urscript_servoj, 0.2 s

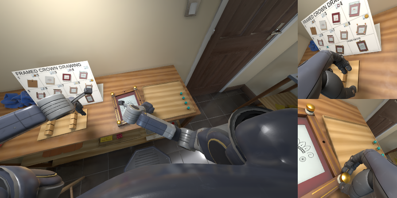R joints -3 16 -53 100 -27 -115 90, 380 -55 858, 0 0 -100, 68 -73 0, 23, tips 14 27 125, 24 64 126, 7 66 125, -10 43 56, -22 42 51. L joints 69 90 -104 127 45 -82 98, 412 285 982, 0 0 -100, -84 -55 1, 36, tips 15 -21 124, 24 -72 125, 7 -72 125, -10 -40 66, -21 -39 60. Torso joints 620. Base. Head -13 57. Camera 100 -13 1467, 53 -12 -84, -22 -97 0
servoj([-0.0473, 0.2742, -0.9205, 1.7477, -0.4634, -1.9998, 1.5764]) # right
rq_move(194) # right
set_thumb([0.014, 0.027, 0.125]) # right
set_index([0.024, 0.064, 0.126]) # right
set_middle([0.007, 0.066, 0.125]) # right
set_ring([-0.010, 0.043, 0.056]) # right
set_little([-0.022, 0.042, 0.051]) # right
servoj([1.1986, 1.5757, -1.8113, 2.2092, 0.7810, -1.4320, 1.7131]) # left
rq_move(160) # left
set_thumb([0.015, -0.021, 0.124]) # left
set_index([0.024, -0.072, 0.125]) # left
set_middle([0.007, -0.072, 0.125]) # left
set_ring([-0.010, -0.040, 0.066]) # left
set_little([-0.021, -0.039, 0.060]) # left
set_torso([0.620])
set_base([0.000, 0.000, 0.0000])
set_head([-0.2265, 0.9997])

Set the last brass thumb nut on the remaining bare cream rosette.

servoj([0.1189, 0.0824, -0.9464, 1.8903, -0.5451, -1.7081, 1.1451]) # right
rq_move(174) # right
set_thumb([0.014, 0.024, 0.125]) # right
set_index([0.024, 0.069, 0.126]) # right
set_middle([0.007, 0.070, 0.125]) # right
set_ring([-0.010, 0.042, 0.058]) # right
set_little([-0.021, 0.040, 0.053]) # right
servoj([1.0039, 1.5181, -1.8218, 2.0661, 0.7617, -1.5048, 1.7998]) # left
set_thumb([0.015, -0.022, 0.124]) # left
set_little([-0.021, -0.040, 0.059]) # left
set_base([0.000, 0.000, -0.0003])
set_head([-0.2251, 0.9988])
